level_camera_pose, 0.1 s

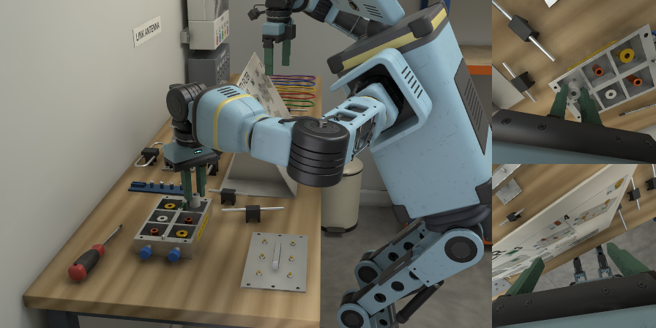R 85 334 1401, 0 100 0, 43 0 90, 110. L -116 516 996, 0 100 2, -81 1 -59, 22. Base. Camera 1468, 0 41 91, 100 1 0
R521583600500600500543500590110 L471629499500600502419501441022 B500500500

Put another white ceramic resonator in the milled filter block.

L471630499500600502419501441000
